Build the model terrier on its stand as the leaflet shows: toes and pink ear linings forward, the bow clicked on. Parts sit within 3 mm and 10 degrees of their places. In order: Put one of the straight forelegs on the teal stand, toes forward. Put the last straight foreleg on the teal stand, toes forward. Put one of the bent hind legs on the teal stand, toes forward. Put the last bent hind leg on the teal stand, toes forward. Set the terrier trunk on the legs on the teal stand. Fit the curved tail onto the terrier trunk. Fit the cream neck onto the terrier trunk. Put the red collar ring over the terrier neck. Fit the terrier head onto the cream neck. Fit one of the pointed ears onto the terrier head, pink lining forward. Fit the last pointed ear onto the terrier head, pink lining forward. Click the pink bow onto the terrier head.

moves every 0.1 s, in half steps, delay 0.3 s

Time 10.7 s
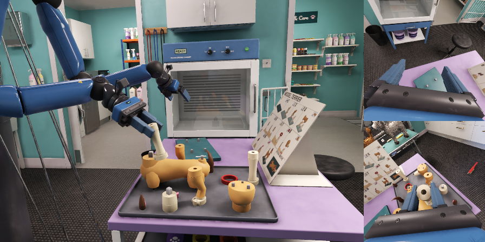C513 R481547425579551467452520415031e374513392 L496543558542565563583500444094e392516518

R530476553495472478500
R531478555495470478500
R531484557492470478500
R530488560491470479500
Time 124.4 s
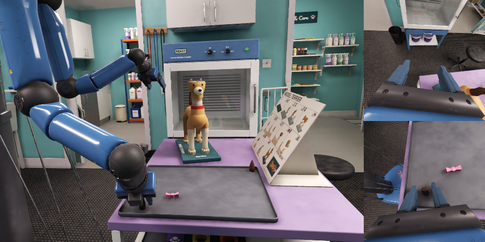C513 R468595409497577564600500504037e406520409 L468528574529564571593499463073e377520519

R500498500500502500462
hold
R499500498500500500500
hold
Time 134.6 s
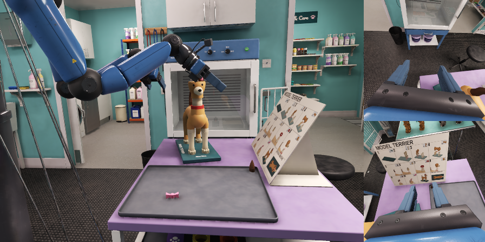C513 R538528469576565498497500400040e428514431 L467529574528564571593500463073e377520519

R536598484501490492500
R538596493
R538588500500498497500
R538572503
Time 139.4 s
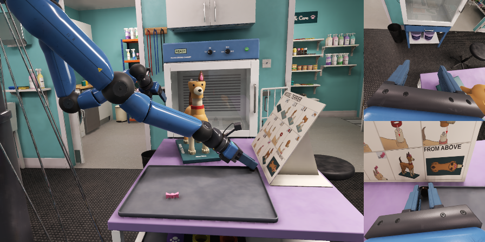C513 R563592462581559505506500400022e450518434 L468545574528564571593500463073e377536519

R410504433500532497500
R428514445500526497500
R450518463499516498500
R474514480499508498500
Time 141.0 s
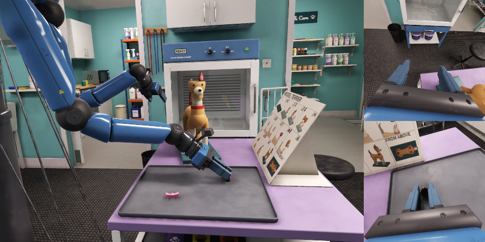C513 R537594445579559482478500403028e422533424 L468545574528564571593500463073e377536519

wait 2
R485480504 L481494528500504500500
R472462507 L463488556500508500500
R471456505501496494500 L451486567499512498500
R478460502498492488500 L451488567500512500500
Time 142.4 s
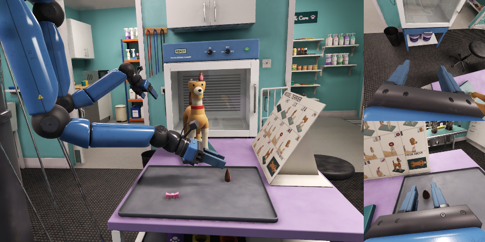C513 R532582445592539497497499400035e407536417 L455543593536565567588500453073e370537518

R503492497494466489500
R503496497494464492503
R503498497493464498500
R503498497493466501500
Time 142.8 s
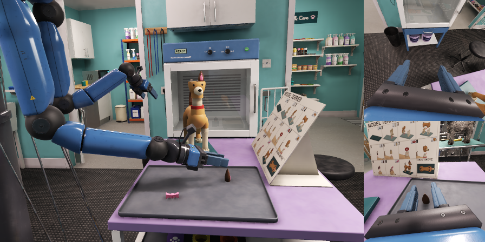C513 R534580444594525521523493403035e405536415 L455543593536564567588500453073e370537518

R500498497491466505500
R499500498491466508500
R500502497490466510500
R499504496488468514500
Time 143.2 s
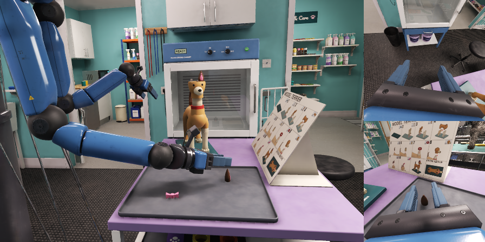C513 R534580443586526544548488413038e409536414 L455543593536564568588500453073e370537518

R499502496487470516500
R497502497488470517500
R497504497487472518500
R496506495485474520500
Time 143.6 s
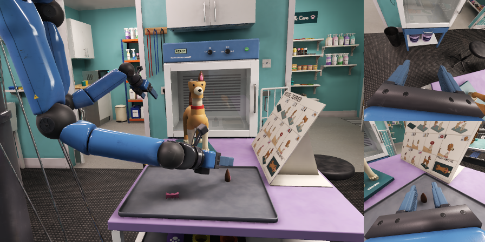C513 R534581442570537561569486429038e417535412 L455543593536564568588500453073e370537518

R496506495486474521500
R498504494488476523500
R499504493488482520500
R499506493491488518500
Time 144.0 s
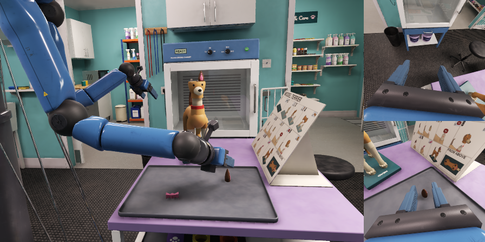C513 R533582441550553569584491446038e428532410 L455543593536564568588500453073e370537518

R497504497494492512500
hold
hold
hold
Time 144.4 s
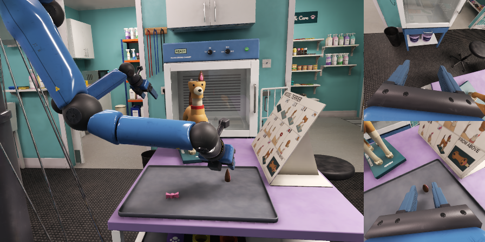C513 R533583440534563570590499457038e435529409 L455543593536565568588500453073e370537518

hold
R506520511499502498500
R510540522500504500500
R511548527500504500500
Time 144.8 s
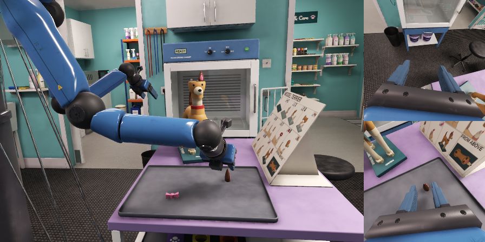C513 R533583440532565569591501458038e436528409 L455543593536564568588500453073e370537518

R510544525
R509534518
R506524511
R502512506
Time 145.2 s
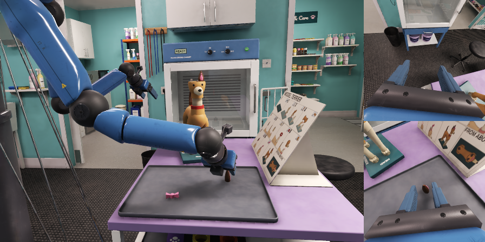C513 R534590444533565569590500456038e439527410 L455543593536564568588500453073e370537518

hold
hold
R500498500500500500462
hold
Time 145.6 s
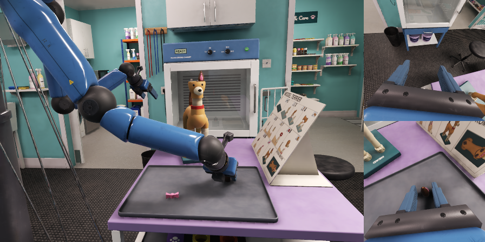C513 R536596447534565569590500456038e444525411 L455543593536564568588500453073e370537518

hold
hold
hold
hold
hold
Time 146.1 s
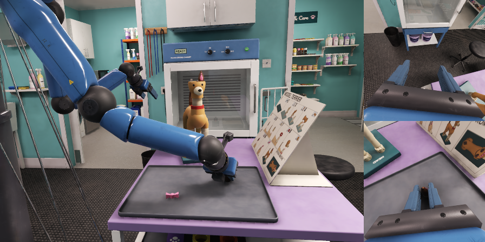C513 R536596447533565569590500456019e444525411 L455543593536565568588500453073e370537518

hold
R500496500 L500494500
R500482500e502482499 L499482498e499482498
R499466498e502464499 L499466498e497464500
R499452498e499456498 L498454501e500456500
R497448500e494460499 L498450501e503458500
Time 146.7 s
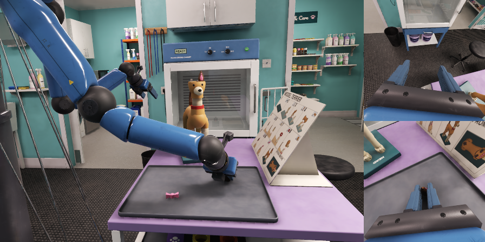C513 R536594447533565569590500456018e443524411 L455541593536565567588500453073e370535518

R500450500e497460500 L500450500e503458500
R498458501e500458500 L500458500e500458500
R500470500e507454499 L500470500e495458497
R500486500e507470499 L500486500e495474497
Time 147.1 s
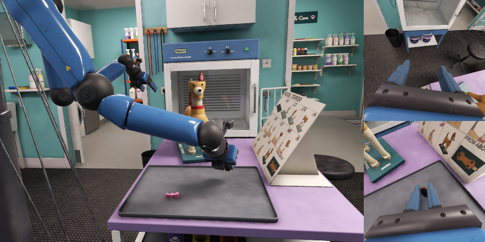C513 R536583447534565568590500456018e443514411 L455530593536564568588500453073e370526518

hold
hold
hold
hold
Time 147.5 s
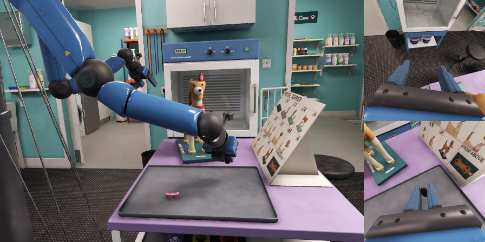C513 R536580447533565569590500456018e444508411 L455526593536565567588500453073e369520518

R501476502502502486500
R504454502500506472500
R502444506502510468500
R502440509504514466500
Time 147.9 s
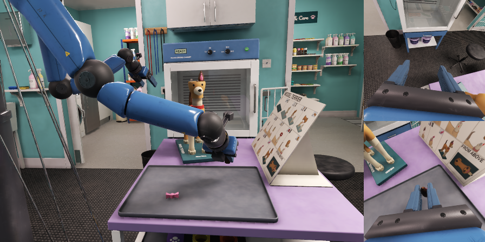C513 R536578447537563568589497455018e441510411 L455526593536565568588500453073e370520518

R502444509505516468500
R503446510509518470500
R503448513510520471500
R500448513510522471500
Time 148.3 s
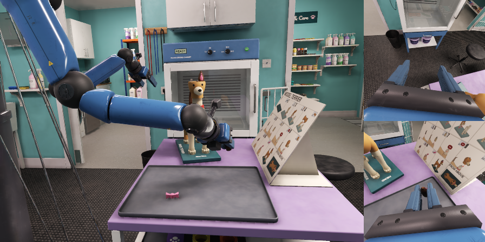C513 R537565448557551565581476447018e426516413 L455526593536564568588500453073e370520518

R498446514511524473500
R495442517513524474500
R494440521514524476500
R493440523515526477500
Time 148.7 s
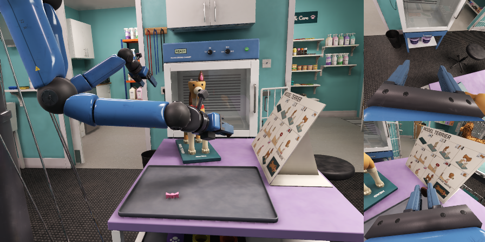C513 R537554451576532557565465433018e414519414 L455526593536565568588500453073e370520518

R491440528518526481500
R489438532519526482500
R486436534520526484500
R485436535521526488500
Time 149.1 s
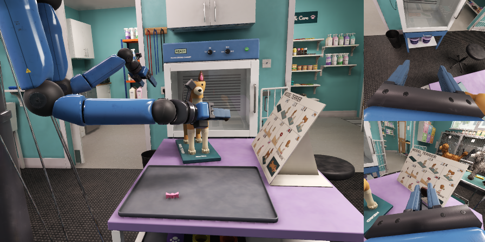C513 R536541456589512543545465418018e406520415 L455526593536564568588500453073e370520518

R483436539522526492500
R483438542523526497500
R481444543526526500500
R481450543525526503500
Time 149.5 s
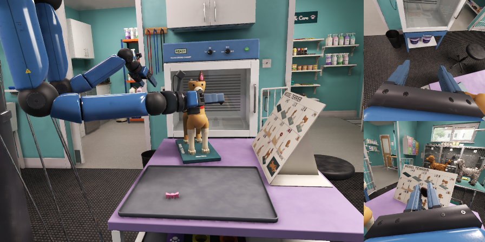C513 R532527464597498525524476406018e403520416 L455526593536564568588500453073e370520518

R481454543525526508500
R481458543524524514500
R481464543524522517500
R481468543522520518500
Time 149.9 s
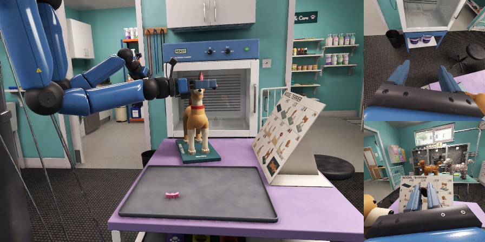C513 R529517473600497508508492401018e406520419 L455526593536564568588500453073e370520518

R480472545520520522500
R478474543520520525500
R478478543517518527500
R480482545515516529500
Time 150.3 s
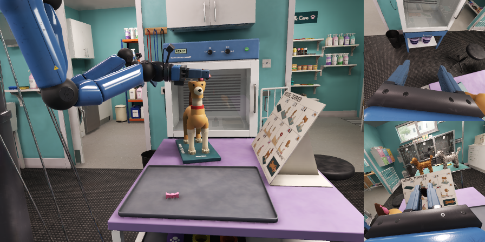C513 R524510483599510492491510401018e412518428 L455526593536564568588500453073e370520518

R480484545512514531500
R478488543508512532500
R477494542506512533500
R477498542502512534500
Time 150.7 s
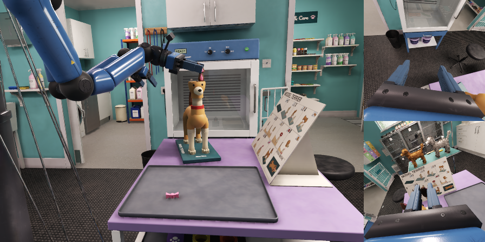C513 R519505494592535481473519406018e421512445 L455526593536564568588500453073e370520518

R477508544496508534500
R477516544491504530500
R484524528489502524500
R492524512490502516500
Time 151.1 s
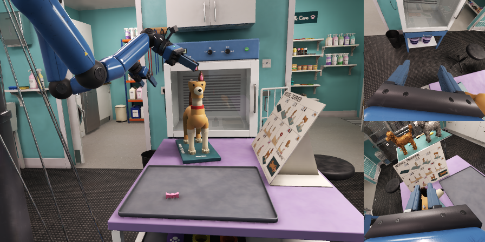C513 R514505504578557475462512408018e427503458 L455526593536564568588500453073e370520518

R496516501
hold
hold
R500498500
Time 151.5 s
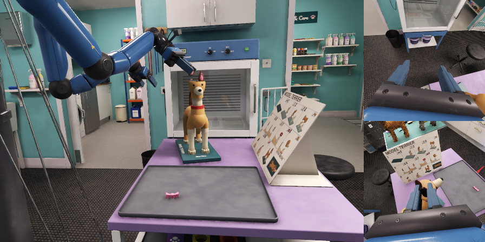C513 R511509508570565469460500409018e430499463 L455526593536565567588500453073e370520518

R500502500
R500510500
R502520499500498500500
R502522499
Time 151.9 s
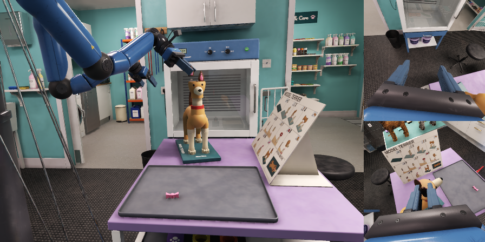C513 R511510508570565470460501409018e430499463 L455526593536564568588500453073e370520518

R500520500
hold
hold
R500500500
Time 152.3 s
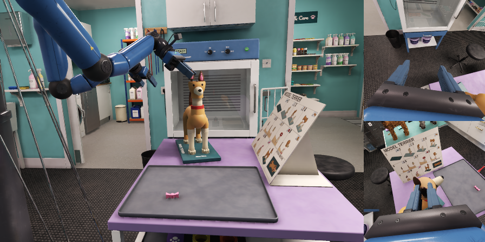C513 R512514508570565470460501408018e429500461 L455526593536565568588500453073e370520518

hold
hold
R500500497500498500500
R500500497500496500500
R500504500
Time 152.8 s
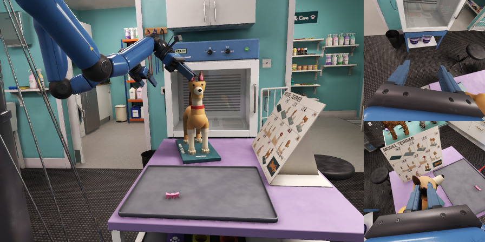C513 R512515508570565470460501408018e429501461 L455526593536565568588500453073e370520518

R500506500500498500513
hold
hold
hold
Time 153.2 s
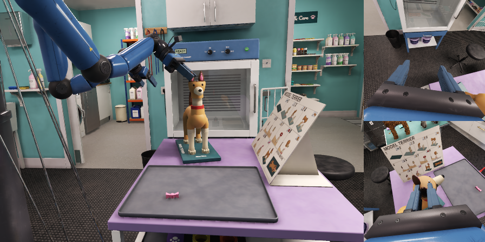C513 R512515508571565472462501407018e429501460 L455526593536564568588500453073e370520518

hold
hold
hold
hold
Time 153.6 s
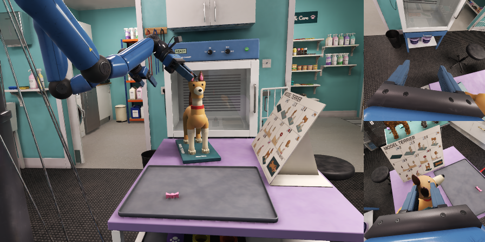C513 R512516508571565472463500407031e428501460 L455526593536565568588500453073e370520518

hold
R487478506
R475458510
R472446513505500496500
R475444510508498491500
R482442497515494483500
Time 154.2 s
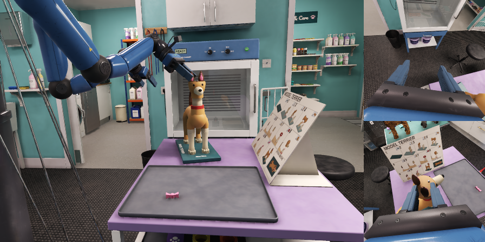C513 R511514508571565472463500407031e428501461 L455526593536565568588500453073e370520518

R492446481518492475500
R504464461513492469500
R512486444505490465500
R516502441495490465500
